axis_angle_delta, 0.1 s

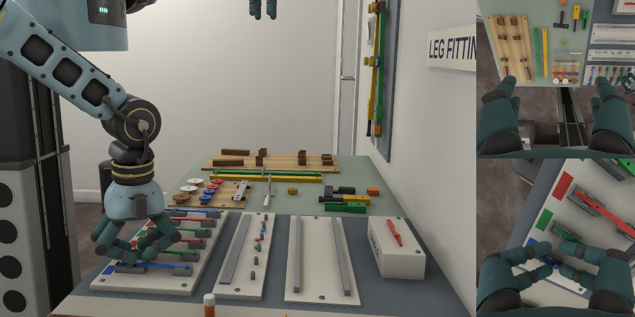R 276 -343 9, -5 7 -100, 86 51 0, 8, tips 19 -12 109, 19 12 109, -19 12 109, -19 -12 109. L 434 125 409, 0 0 -100, 0 -100 0, 112, tips 19 66 131, 19 -66 131, -19 -66 131, -19 66 131. Base. Camera 515 -957 316, -13 97 -23, 99 13 -1

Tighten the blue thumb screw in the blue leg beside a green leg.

right position: -0.8 -0.8 0.3; rotation: 0.00 0.00 1.00 32.5; gripper: 0.8; thumb: 0.0 0.0 0.0; index: 0.0 -0.1 0.0; middle: 0.0 0.0 0.0; ring: 0.0 -0.1 0.0
left position: 0.0 0.0 0.0
base: 0.0 0.0 0.0
